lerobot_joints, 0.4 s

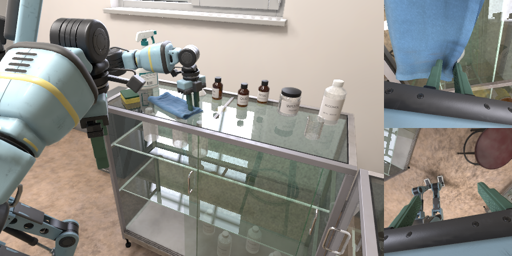R joints 158 65 -87 116 -56 115 -120, 359 -319 1148, 0 1 -100, 0 -100 -1, 110. L joints 126 9 -88 38 92 -92 143, 695 141 979, 7 -5 -100, 92 40 5, 23. Torso joints 376. Camera 406 -809 1453, 25 83 -50, 96 -28 0
{"right_j1.pos": 157.7, "right_j2.pos": 65.0, "right_j3.pos": -87.2, "right_j4.pos": 116.4, "right_j5.pos": -56.2, "right_j6.pos": 114.6, "right_j7.pos": -120.5, "right_grip.pos": 100, "left_j1.pos": 126.2, "left_j2.pos": 9.1, "left_j3.pos": -88.3, "left_j4.pos": 38.4, "left_j5.pos": 92.4, "left_j6.pos": -92.2, "left_j7.pos": 142.9, "left_grip.pos": 21, "t1.pos": 375.9}

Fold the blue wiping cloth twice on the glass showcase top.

{"right_j1.pos": 157.7, "right_j2.pos": 65.0, "right_j3.pos": -87.2, "right_j4.pos": 116.4, "right_j5.pos": -56.2, "right_j6.pos": 114.7, "right_j7.pos": -120.5, "right_grip.pos": 100, "left_j1.pos": 126.3, "left_j2.pos": 12.6, "left_j3.pos": -88.9, "left_j4.pos": 47.6, "left_j5.pos": 90.7, "left_j6.pos": -90.4, "left_j7.pos": 147.9, "left_grip.pos": 11, "t1.pos": 375.8}
